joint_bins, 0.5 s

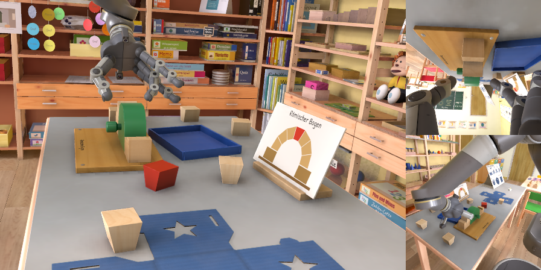R joints -49 38 -3 95 -68 104 23, 484 211 849, 8 -77 -63, 100 9 1, 73, tips 0 -49 176, 30 121 161, 0 47 178, -30 118 163. Torso joints 597. Base. Camera 455 -793 1041, 20 94 -28, 98 -19 7

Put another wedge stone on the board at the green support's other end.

144 144 137 65 147 124 92 124 128 128 128 128 129 128 128 128 128 128 129 127 128 128 128 128
